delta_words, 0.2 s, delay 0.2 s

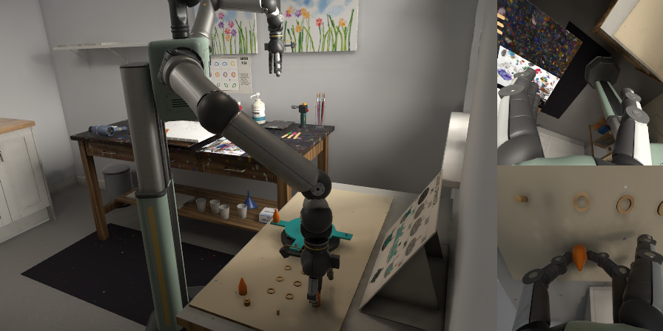R 141 655 810, 1 100 2, 36 -2 93, 17, tips 0 -19 144, 23 89 140, 0 16 146, -23 89 140. L 123 180 1824, 0 100 0, 2 0 -100, 126, tips 0 76 145, 23 -74 147, 0 -74 147, -23 -74 147. Base. Camera 1491, -2 33 94, 100 5 0

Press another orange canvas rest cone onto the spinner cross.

R right 8 up 37 away 17 close 15t500520492i500498501m500472486r500490505 L right 0 tipaway 0 B500500500
